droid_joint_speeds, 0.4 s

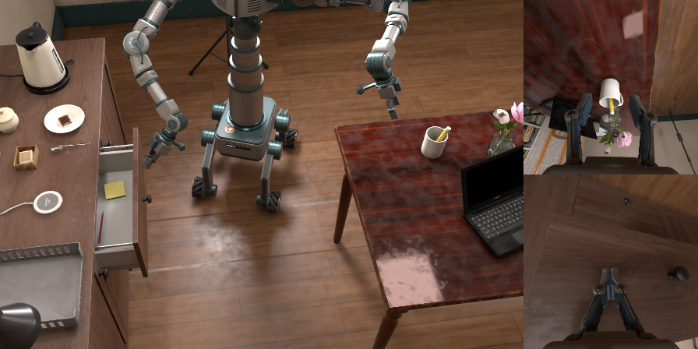R joints 71 22 -110 69 -143 73 -58, 604 -242 100, 43 -50 -76, 76 65 0, 0. L joints 55 95 -57 105 -113 90 -76, 356 643 365, -1 42 -91, -100 -3 -1, 60. Torso joints 331. Base. Camera 1904 500 1834, -61 -13 -78, -22 97 1

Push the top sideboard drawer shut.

[0.02, 0.20, 0.00, -0.32, 0.07, -0.42, -0.33, 0.99, 0.01, 0.00, 0.02, -0.01, 0.10, 0.00, -0.02, 0.37, 0.000, 0.000, 0.000, 0.000]
